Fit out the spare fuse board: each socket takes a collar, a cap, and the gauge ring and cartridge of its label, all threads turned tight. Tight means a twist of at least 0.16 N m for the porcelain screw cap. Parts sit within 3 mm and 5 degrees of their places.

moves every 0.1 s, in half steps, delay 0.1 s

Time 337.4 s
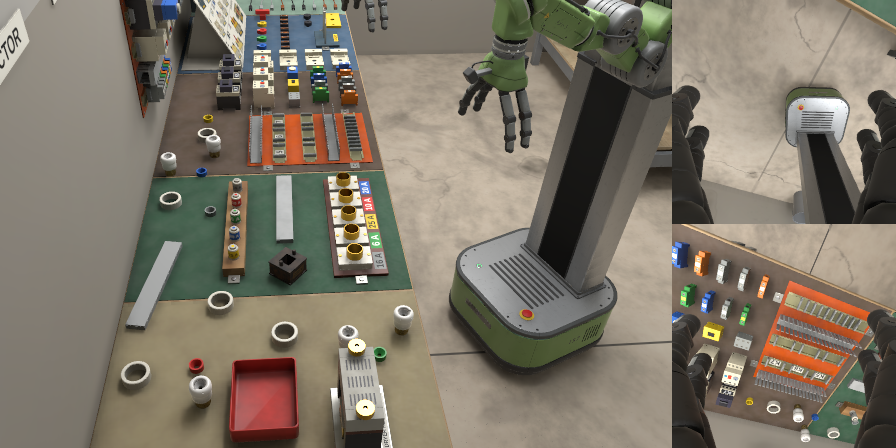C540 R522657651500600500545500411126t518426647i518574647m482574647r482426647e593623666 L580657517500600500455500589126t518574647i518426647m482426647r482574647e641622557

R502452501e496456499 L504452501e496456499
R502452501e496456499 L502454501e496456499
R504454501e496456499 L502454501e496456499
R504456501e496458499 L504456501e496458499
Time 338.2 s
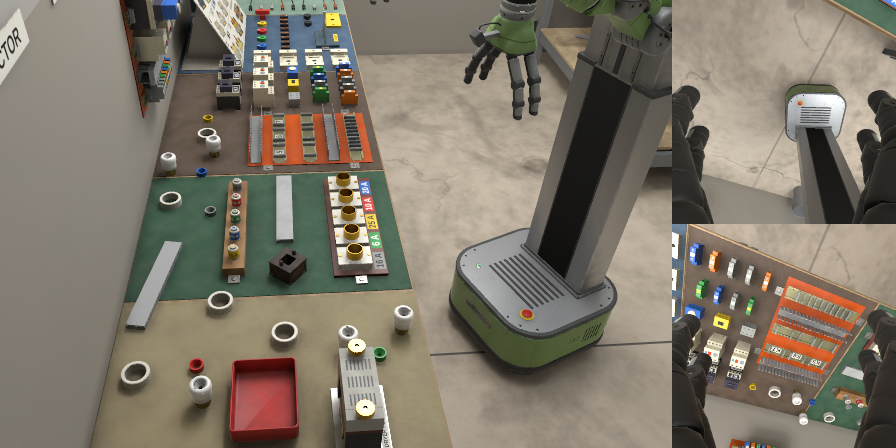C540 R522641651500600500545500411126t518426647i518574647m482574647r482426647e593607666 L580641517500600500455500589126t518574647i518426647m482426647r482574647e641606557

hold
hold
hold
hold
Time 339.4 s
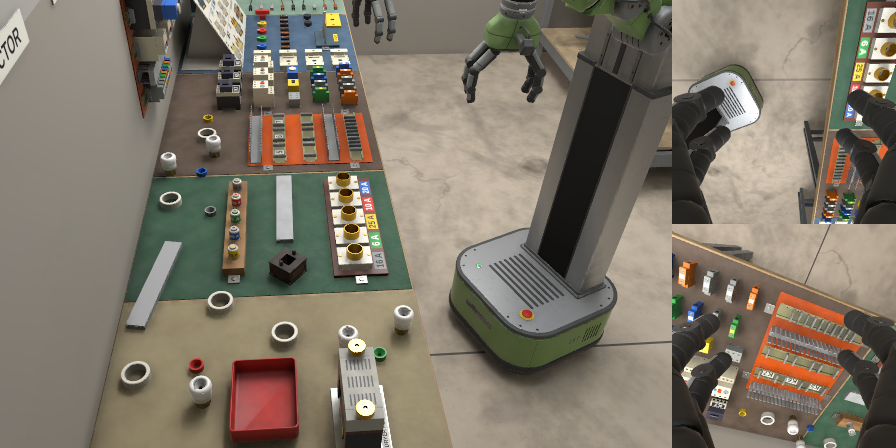C540 R530673648500600500545500411093t518443647i518552647m482552647r482448647e602632666 L580641517500600500403500475092t518556647i518448647m482448647r482552647e640606557

R533600487t500507500i500489500m500489500r500511500 L502498501500388500500t500493500i500511500m500511500r500489500
R541596483t500508500i500489500m500489500r500511500 L501498502500388500500t500492500i500511500m500511500r500489500
R555586479t500509500i500496500m500496500r500504500 L502498501500390500500t500491500i500505500m500505500r500495500
R571572474t500509500i500496500m500496500r500504500 L504498501500390500500t500491500i500504500m500504500r500496500
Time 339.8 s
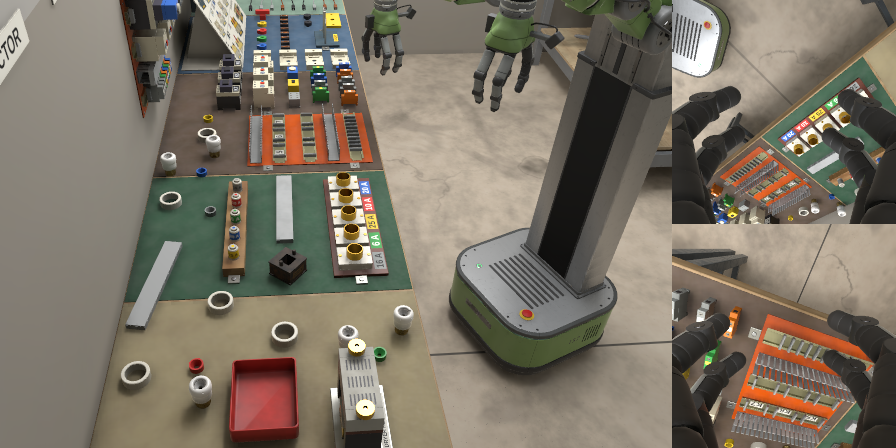C540 R538694644500600500545500411071t518453647i518540647m482540647r482460647e611645666 L580641517500600500453500412071t518547647i518460647m482460647r482540647e640606557

R586552466t500509500 L504498501500390500500t500491500
R593532462t500499499i500494499m500494499r500506499 L504502501500396500500t500501499i500507499m500507499r500493499
R598514459t500504499i500488498m500488498r500512498 L506520506500432500500t500499500i500501500m500501500r500499500
R596506460t500501500i500499500m500499500r500501500 L509542511500470500500t500498500i500502500m500502500r500498500
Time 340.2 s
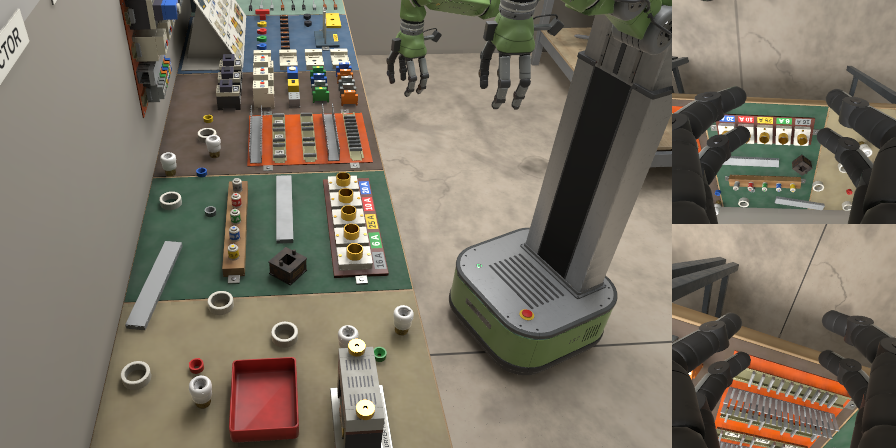C540 R557702636499600500545501411061t518458646i518535646m482535646r482465646e627650669 L581643517500600500520500402062t518542646i518464646m482464646r482536646e641608557

R579500468t500508500i500495500m500495500r500505500 L510568514500488500500t500491499i500507499m500507499r500493499
R557498478t500502501i500506501m500506501r500494501 L513590519500492500500t500497500i500498500m500498500r500502500
R529498488 L514600521500494500500i500497500m500497500r500503500e523570520
R509500497t500498500 L514602521500494500500
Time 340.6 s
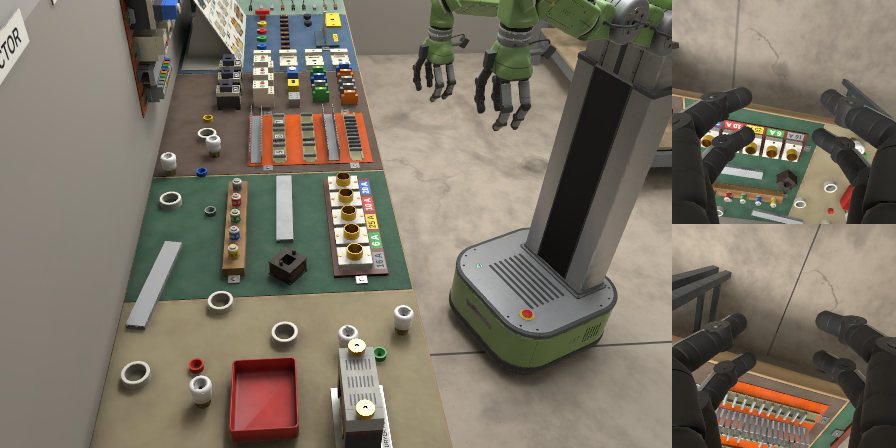C540 R570702631499600500545501411057t518463647i518536647m482536647r482464647e635649672 L583661521500600500528500404057t518537646i518464646m482464646r482536646e644623561

Re496496499 L514600521500492500500e523566520
R501500502 L516602524500492500500
L520598525500494500500
L524594530500494500500
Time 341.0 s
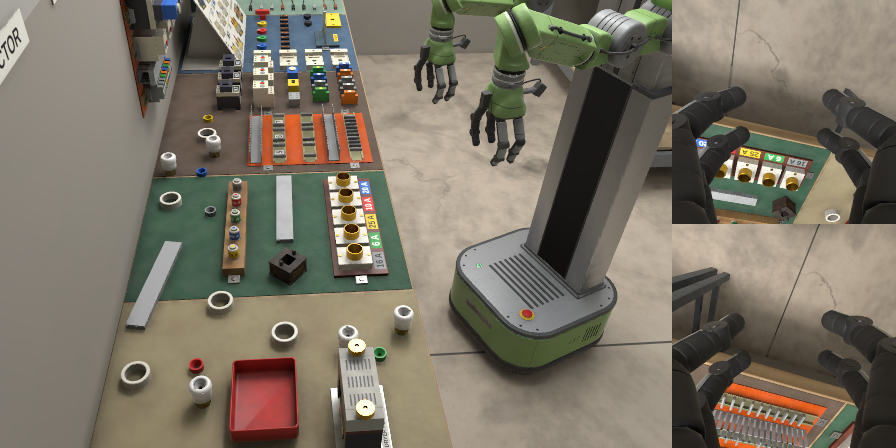C540 R570702631500600500545500411060t518462647i518538647m482538647r482462647e635649672 L586683525501600500533500405059t518538647i518462646m482462646r482538646e650638565

L531586543499492502500
L539576556499492502500
L548558569500492500500
L556538578500492500500
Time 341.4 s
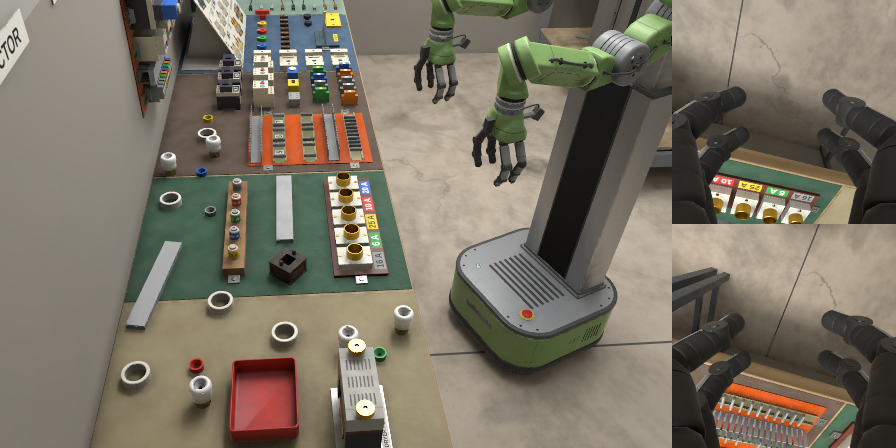C540 R570702631500600500545500411060t518462647i518538647m482538647r482462647e635649672 L594699537500600500538500408059t518538647i518462646m482462646r482538646e660651574

L558520583502494501500
L558508583502494499500
L549502567501492498500
L533500548501492498500
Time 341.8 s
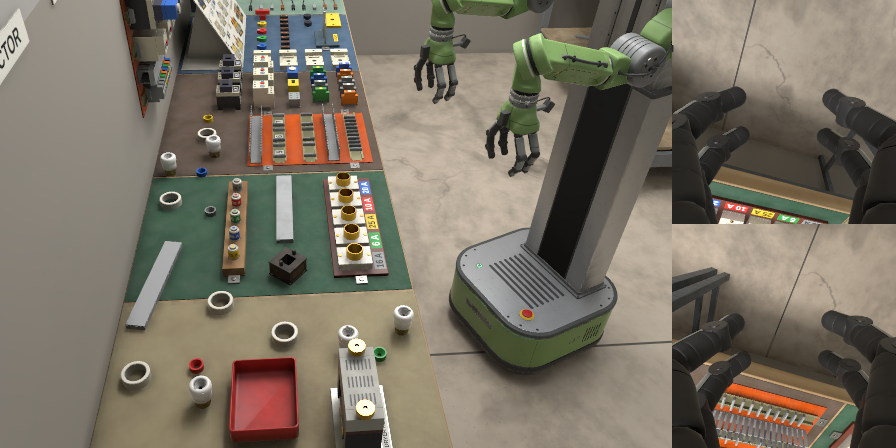C540 R570702631500600500545500411060t518462647i518538647m482538647r482462647e635649672 L606702553500600499543500410059t518538647i518462646m482462646r482538646e675655583

L518500524e520494510
L506500508
hold
hold
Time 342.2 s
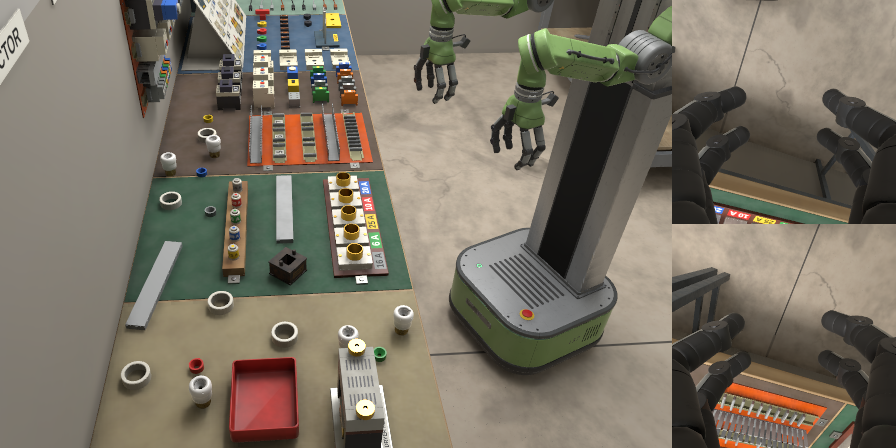C540 R570702631500600500545500411060t518462647i518538647m482538647r482462647e635648672 L608702556501600500545500411059t518538647i518462646m482462646r482538646e678654584

hold
hold
R504498501 L504498501
R504496501 L503498503
hold
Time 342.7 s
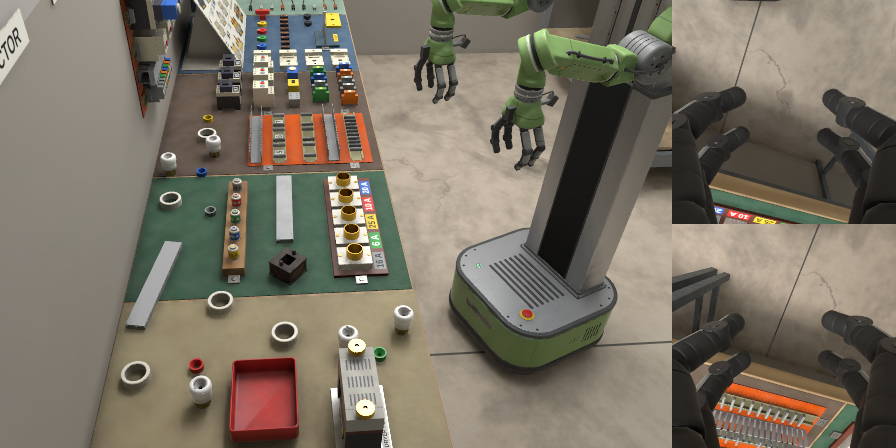C540 R570702631500600500545500411060t518462647i518538647m482538647r482462647e635648672 L608702556501600500545500411059t518538647i518462646m482462646r482538646e678654584

L502498501
R502500501
hold
B501501499
B505504498
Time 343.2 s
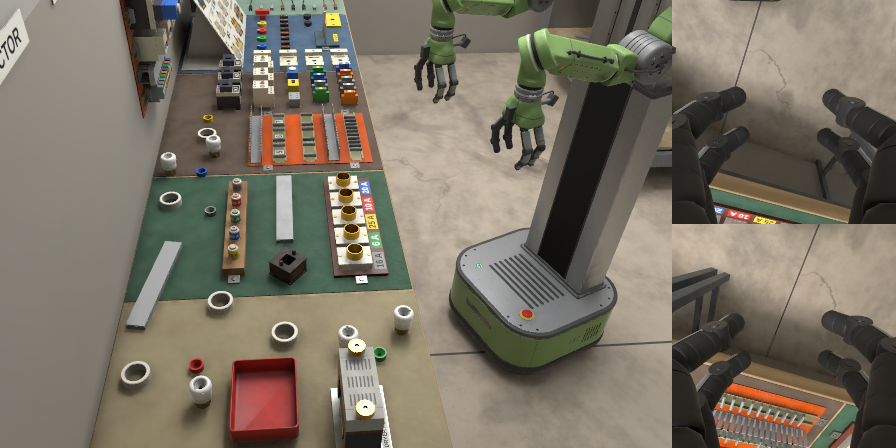C540 R570702631500600500545500411060t518462647i518538647m482538647r482462647e635648672 L608702556501600500545500411059t518538647i518462646m482462646r482538646e678654584

B511507496
B517511493
B522516491
B528520488
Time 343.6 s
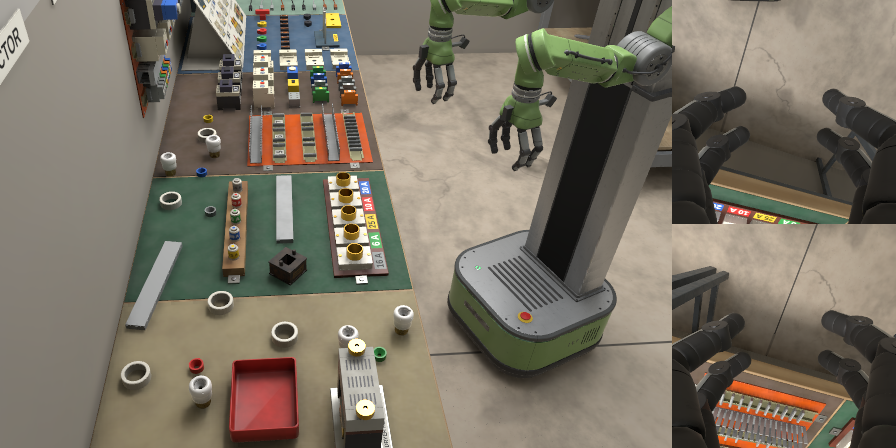C540 R567702628499600500544500410060t518462647i518538647m482538647r482462647e632648666 L604702553500600500543500410059t518538647i518462646m482462646r482538646e673654577

B533523486
B538526484
B542529483
B546531481
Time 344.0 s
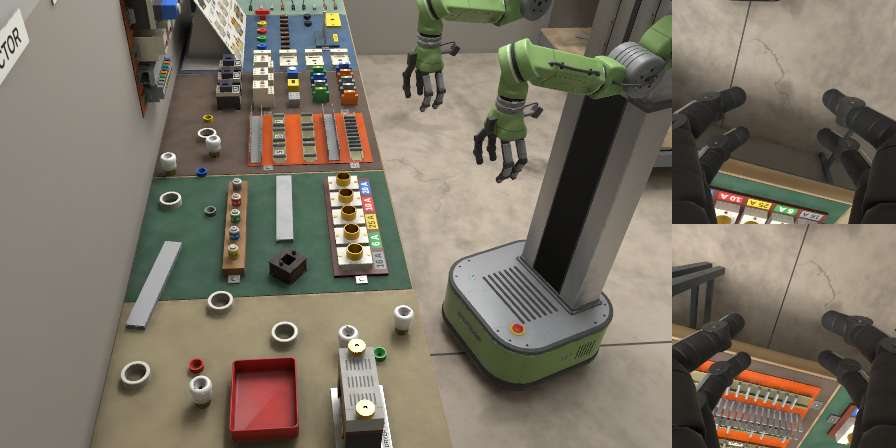C540 R558702616500600500540500408060t518462647i518538647m482538647r482462647e624648651 L591702540501600500539500408059t518538647i518462646m482462646r482538646e660654561

B549533480
B553535478
B556538477
B558540476
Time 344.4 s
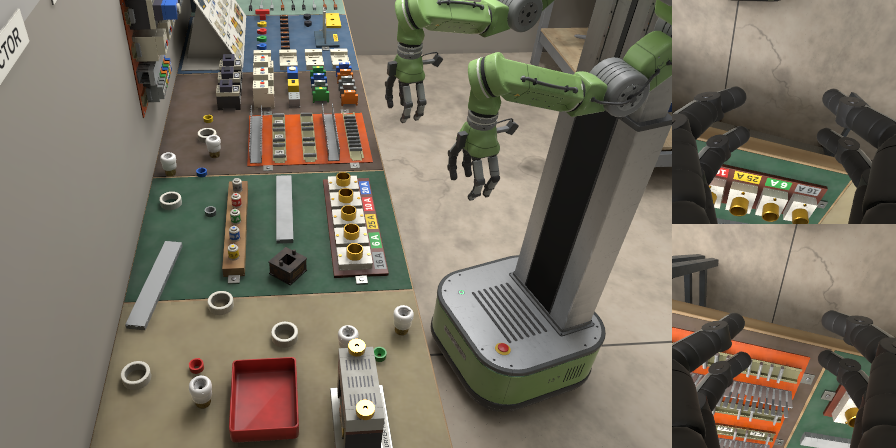C540 R544702602500600500534500406060t518462647i518538647m482538647r482462647e611648631 L572702523501600500534500406059t518538647i518462646m482462646r482538646e642654539

B559540476
B560540475
B561541475
B561541475
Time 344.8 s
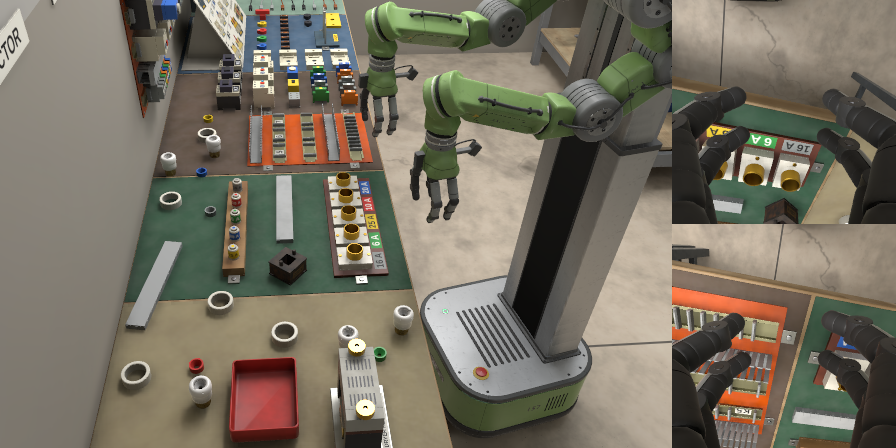C540 R525702584500600500527500404060t518462647i518538647m482538647r482462647e595648609 L548702504501600500527500404059t518538647i518462646m482462646r482538646e619654515

B560540475
B558540475
B557539476
B554537478
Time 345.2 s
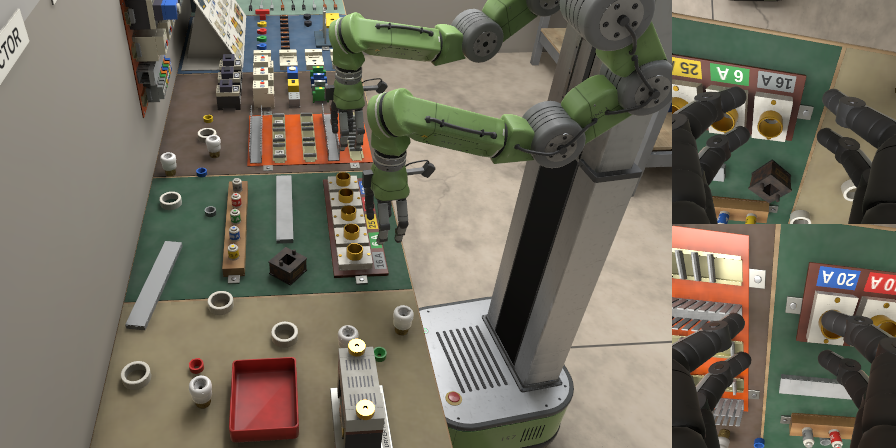C540 R506702569500600500520500402060t518462647i518538647m482538647r482462647e578648589 L522702487501600500519500402059t518538647i518462646m482462646r482538646e594654493

B552535479
B548533480
B545530481
B541527483
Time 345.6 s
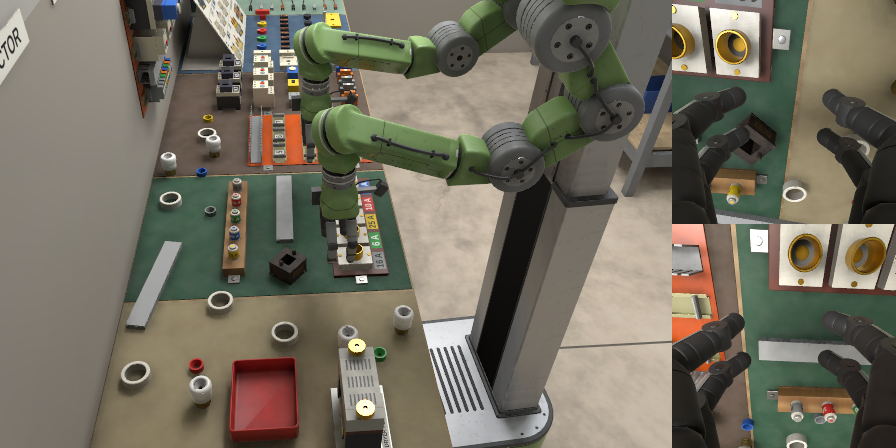C540 R489702557500600500513500401060t518462647i518538647m482538647r482462647e562648573 L500702474501600500513500401059t518538647i518462646m482462646r482538646e573654476

B536524485
B530522487
B525518490
B520514492
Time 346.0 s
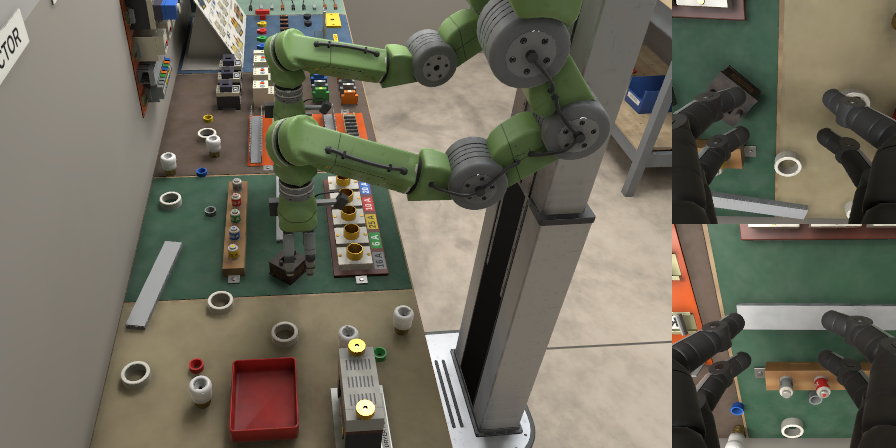C540 R477702550500600500509500400060t518462647i518538647m482538647r482462647e552648563 L484702467501600500509500400059t518538647i518462646m482462646r482538646e559654466

B515510494
B509506496
hold
hold
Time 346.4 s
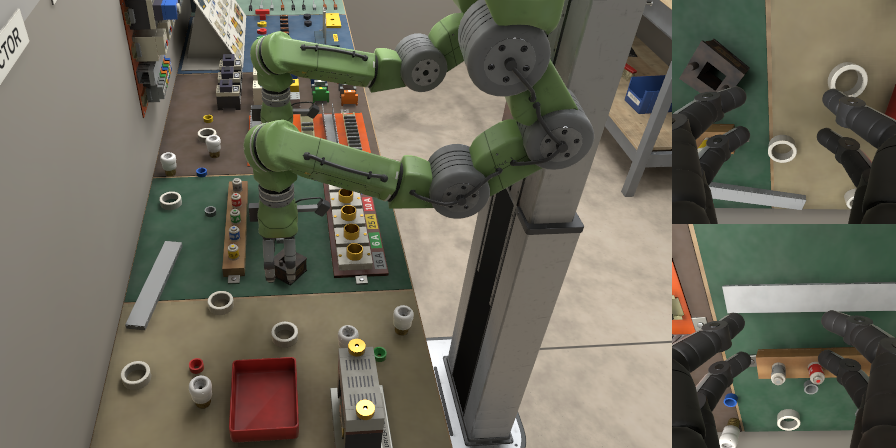C540 R472702547500600500508500400060t518462647i518538647m482538647r482462647e548648561 L478702464501600500507500400059t518538647i518462646m482462646r482538646e554654463

hold
hold
hold
hold
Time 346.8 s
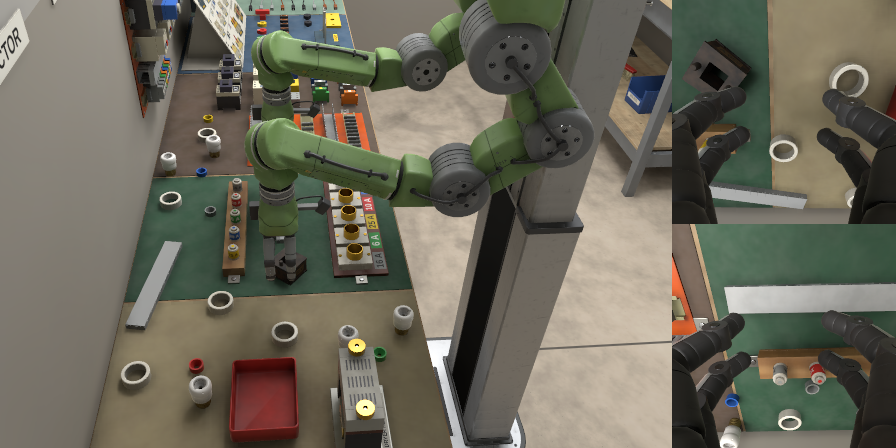C540 R473702548500600500508500400060t518462647i518538647m482538647r482462647e548648561 L479702465501600500507500400059t518538647i518462646m482462646r482538646e554654463

E501503
E506521
E515552
E525584
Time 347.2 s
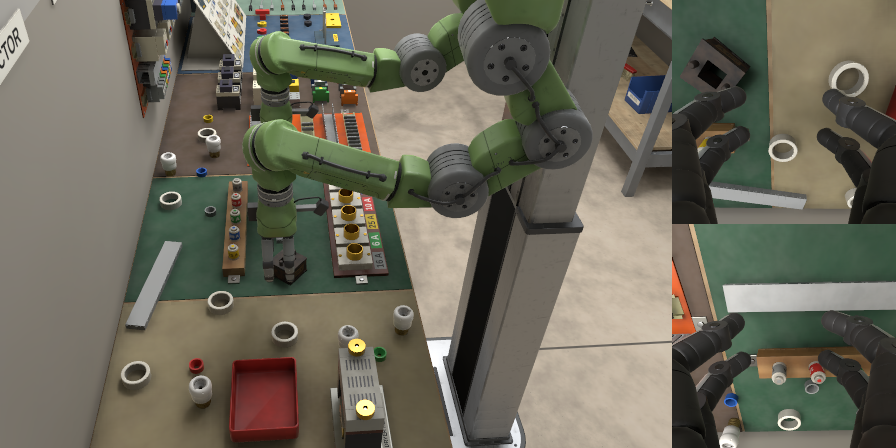C540 R472702548500600500508500400060t518462647i518538647m482538647r482462647e548648561 L478702464501600500507500400059t518538647i518462646m482462646r482538646e554654463

E531603
E530602
E524581
hold
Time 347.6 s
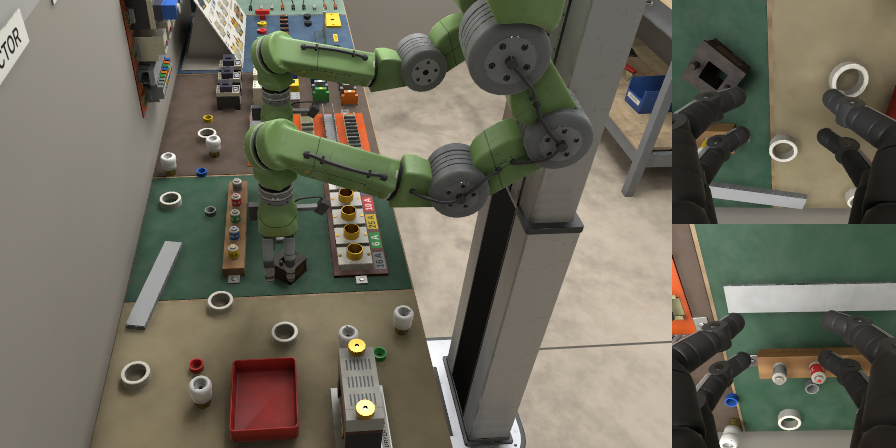C540 R472702548500600500508500400060t518462647i518538647m482538647r482462647e548648561 L479702464501600500507500400059t518538647i518462646m482462646r482538646e554654463

hold
hold
hold
hold
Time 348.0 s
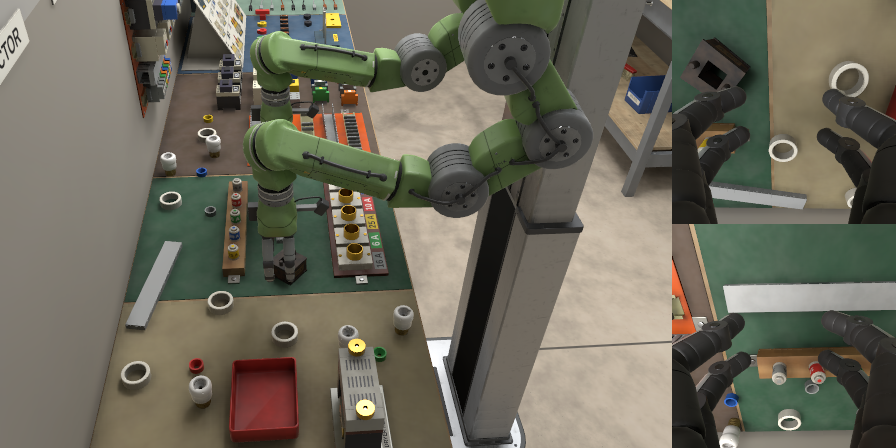C540 R472702548500600500508500400060t518462647i518538647m482538647r482462647e548648561 L478702464501600500507500400059t518538647i518462646m482462646r482538646e554654463

hold
hold
R482508499500500502500t500505500i500495500m500495500r500505500
R460516497500500504500t500503499i500495499m500495499r500505499
R434524493500500506500t500507499i500489498m500489498r500511498
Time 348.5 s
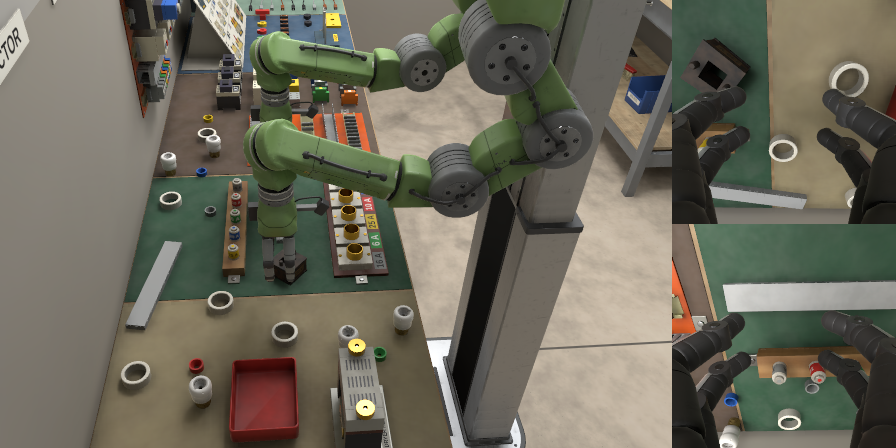C540 R469703547499600500508500400056t518464647i518536647m482536647r482464647e544649560 L479702464501600500507500400059t518538647i518462646m482462646r482538646e554654463

R412528492499500508500t500501500i500499500m500499500r500501500
R400526491499500508500t500505500i500494500m500494500r500506500
R398520491499500508500t500499501i500503501m500503501r500497501
R398514491499500508500
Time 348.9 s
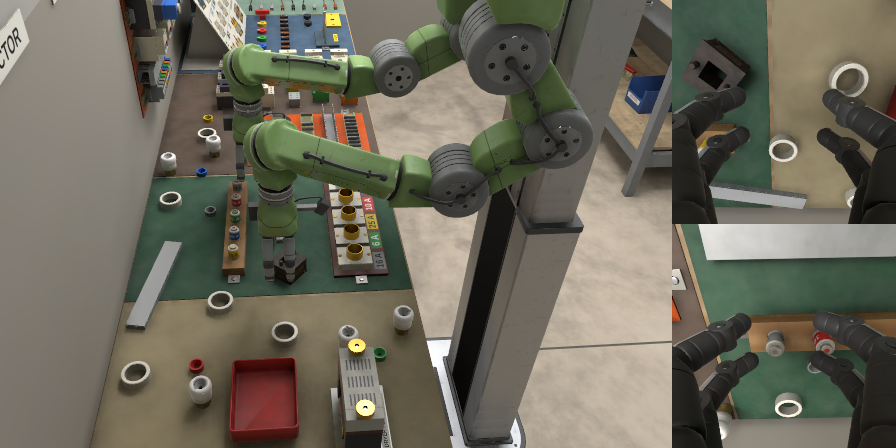C540 R450709546495600500508500400045t518469646i518530646m482530646r482470646e527651557 L478702464501600500507500400059t518538647i518462646m482462646r482538646e554654463

R398508493499500508500t500498500
R396502490499500508500
R396500490499500508500
R396504490499500508500
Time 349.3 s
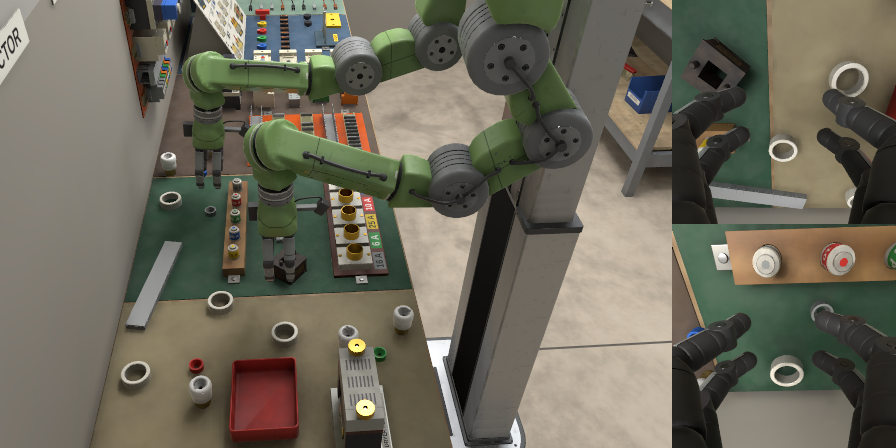C540 R428711543492600499508500400050t518467646i518532647m482532647r482468647e507646555 L479702464501600500507500400059t518538647i518462646m482462646r482538646e554654463

R402510493499500508500
R428520495499500510500
R460528497501500510500
R488520499
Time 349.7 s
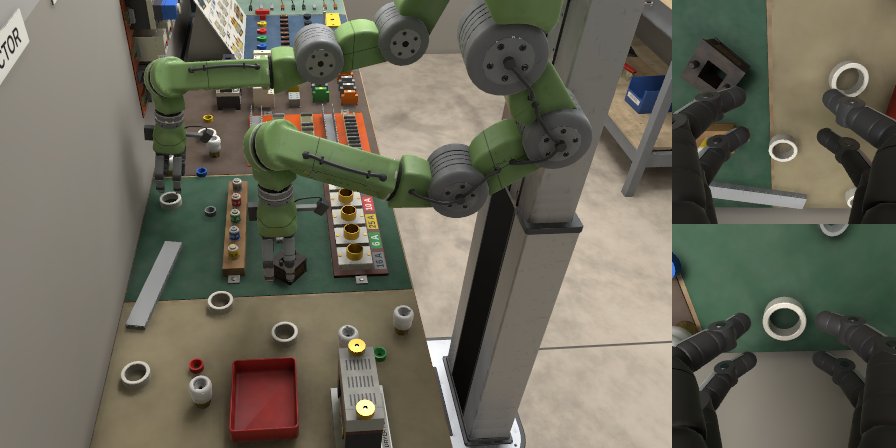C540 R409715542487599499508500400050t518467646i518533647m482533647r482467647e493641553 L478702464501600500507500400059t518538647i518462646m482462646r482538646e554654463

R500504500500500504500
hold
hold
hold
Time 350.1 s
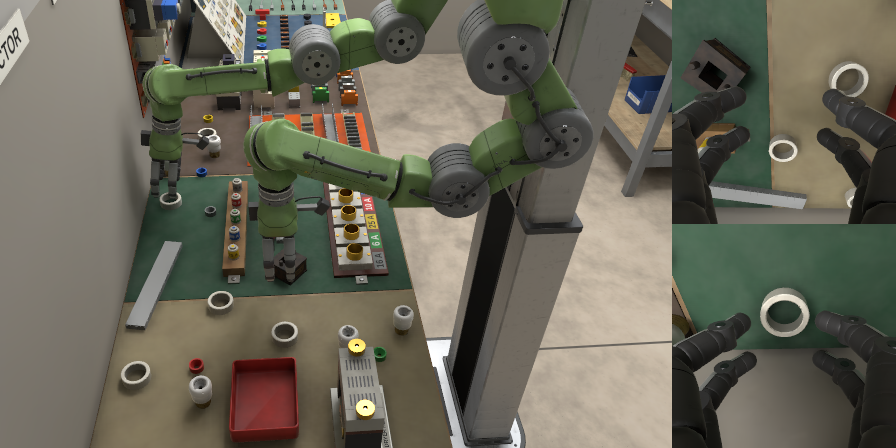C540 R408716542485599499508500400050t518467646i518533647m482533647r482467647e493641553 L479702464501600500507500400059t518538647i518462646m482462646r482538646e554654463

hold
R500500500
R500500500
hold
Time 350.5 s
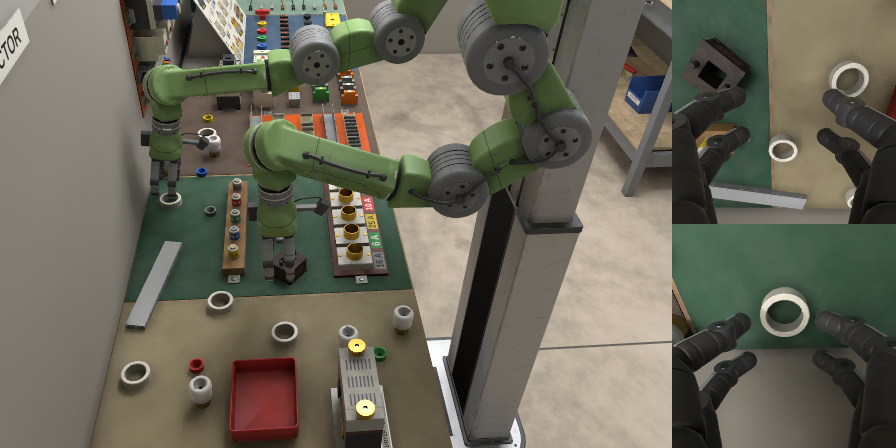C540 R408717542485599499508500400050t518467646i518533647m482533647r482467647e493641553 L478702464501600500507500400059t518538647i518462646m482462646r482538646e554654463

hold
R508514501 L487506489500500502500t500497500i500503500m500503500r500497500
R510530499 L468516474500500504500t500498500
R510536499 L445524458500500506500t500494499i500509499m500509499r500491499
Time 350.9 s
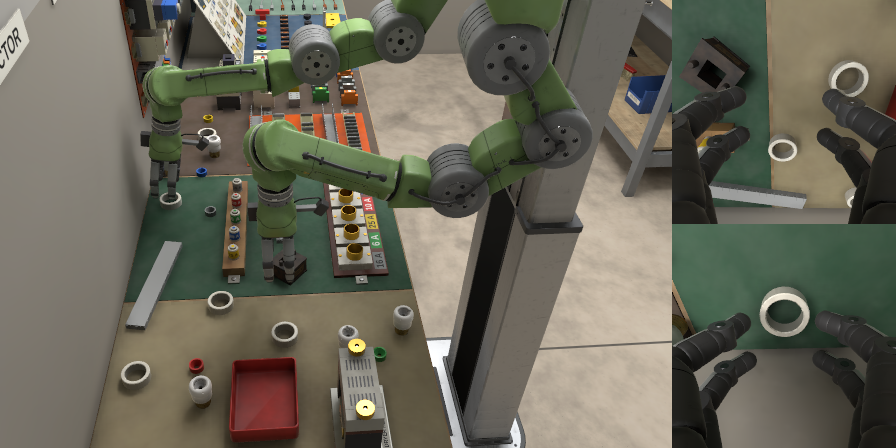C540 R409719542485599499508500400050t518467646i518533647m482533647r482467647e493642553 L476703463500600500507500400057t518536647i518463646m482463646r482537646e551655463

R506530500t500502500i500497500m500497500r500503500 L428526445500500506500t500497500i500503500m500503500r500497500
R504524500t500508500i500492500m500492500r500508500 L420524438500500506500t500495499i500506499m500506499r500494499
R502514500t500512500i500488500m500488500r500512500 L418520436499500508500t500500501i500499501m500499501r500501501
Rt500505500i500496500m500496500r500504500 L418514436t500501500
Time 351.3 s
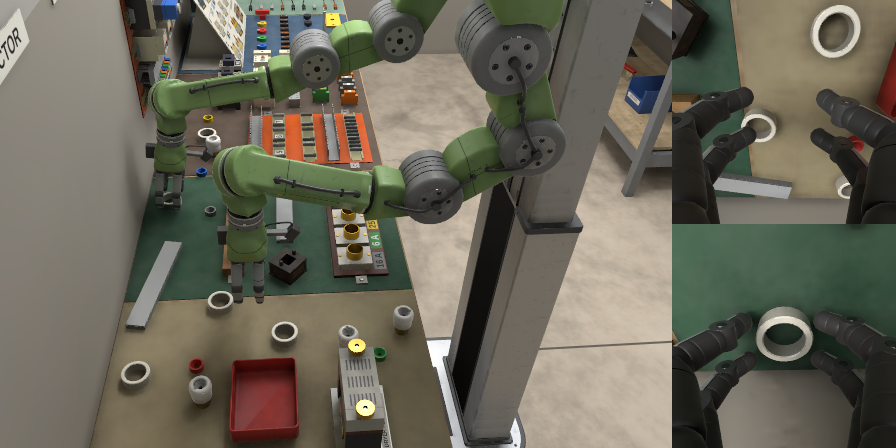C540 R409725542485599499508500400041t518472646i518528647m482528647r482472647e493644553 L461709451497600500507500400046t518531646i518469646m482469646r482531646e537656460

Rt500503499i500493498m500494498r500507498 L418510436499498508500
Rt500506498i500488496m500488496r500512496 L416504436497498508500i500499500m500499500r500501500
R502498500t500511497i500483495m500483495r500517495 L416500436497500508500
Rt500510497i500485495m500485496r500516495 L416498436499500508500
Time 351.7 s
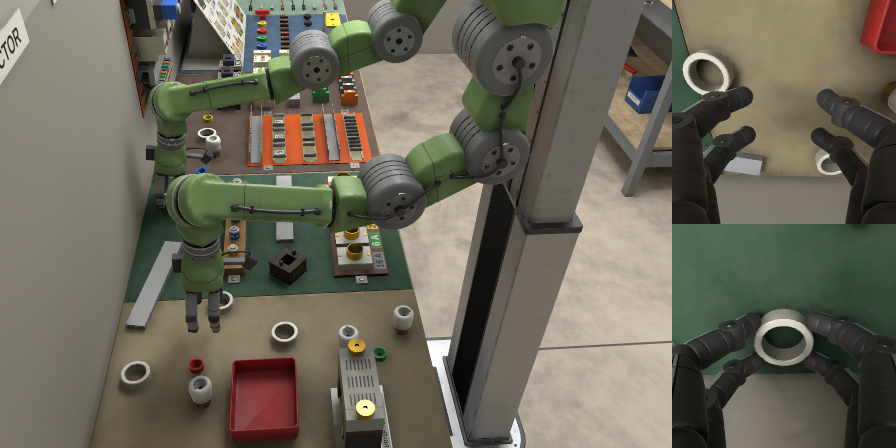C540 R409726542485599499508500400032t518476646i518523646m482523646r482476646e493644553 L442711437493600500508500400050t518533646i518467647m482467647r482533647e520652453

R502496500m500487496 L417498434499500508500
R504480500 L418502436497500508500
R508458503 L422508440497500508500
R526436504 L445518456499500508500
